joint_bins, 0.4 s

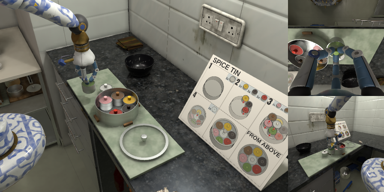R joints -45 23 -31 108 14 52 -53, 465 140 130, 1 0 -100, 51 86 1, 8, tips 0 -11 146, 11 6 146, -11 7 146. Torso joints 540. Base. Camera 179 -788 766, 42 68 -61, 85 -52 0

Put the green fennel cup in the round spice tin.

149 118 112 131 127 136 93 0 128 128 128 128 128 128 128 128 128 128 128 128 128
